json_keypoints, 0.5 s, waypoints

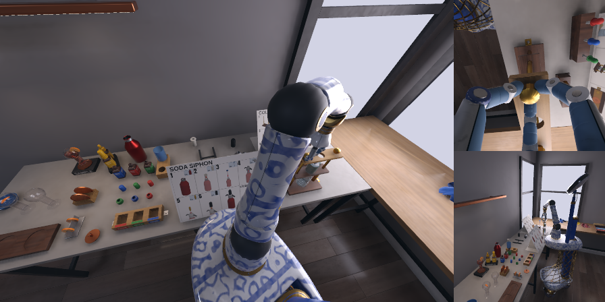R 181 -420 277, 0 -1 -100, 54 -84 0, 19, tips 0 -17 146, 16 7 146, -14 10 145. Base. Camera 7 109 789, 56 -35 -75, -53 -85 0
{"arm": {"points": [182.0, -419.6, 397.5, 171.0, -403.8, 277.4, 191.9, -436.7, 277.5], "thumb": [0.0, -17.2, 145.9], "index": [16.2, 7.4, 145.5], "middle": [-14.5, 9.9, 145.5]}, "base": [0.0, 0.0, 0.000]}

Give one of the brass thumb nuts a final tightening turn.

{"arm": {"points": [182.3, -419.8, 398.1, 177.9, -408.8, 278.1, 185.0, -431.8, 278.1], "thumb": [0.0, 1.0, 136.4], "index": [-9.5, -1.3, 130.7], "middle": [4.5, -8.2, 131.5]}, "base": [-0.1, 0.0, 0.000]}
